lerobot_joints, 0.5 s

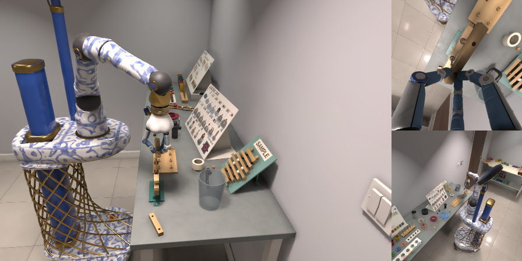R joints 75 34 38 81 -18 75 -38, 382 -380 220, -1 6 -100, 100 2 -1, 11, tips 0 -21 146, 8 7 144, -6 7 143. Torso joints 573. Base. Camera 375 -1176 701, 15 88 -45, 99 -14 5
{"j1.pos": 75.4, "j2.pos": 33.6, "j3.pos": 37.6, "j4.pos": 81.2, "j5.pos": -17.9, "j6.pos": 74.7, "j7.pos": -38.0, "grip.pos": 8, "thumb_x.pos": 0.0, "thumb_y.pos": -20.8, "thumb_z.pos": 145.6, "index_x.pos": 7.9, "index_y.pos": 7.1, "index_z.pos": 143.8, "middle_x.pos": -5.8, "middle_y.pos": 7.0, "middle_z.pos": 143.5, "t1.pos": 572.6, "forward.pos": 0.0, "left.pos": 0.0, "turn_left.pos": 0.0}

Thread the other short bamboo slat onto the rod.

{"j1.pos": 80.5, "j2.pos": 31.1, "j3.pos": 39.5, "j4.pos": 86.3, "j5.pos": -13.8, "j6.pos": 67.9, "j7.pos": -41.2, "grip.pos": 0, "thumb_x.pos": 0.0, "thumb_y.pos": -13.8, "thumb_z.pos": 142.9, "index_x.pos": 5.1, "index_y.pos": 2.7, "index_z.pos": 141.5, "middle_x.pos": -2.7, "middle_y.pos": 2.0, "middle_z.pos": 141.0, "t1.pos": 572.6, "forward.pos": 0.0, "left.pos": 0.0, "turn_left.pos": 0.0}
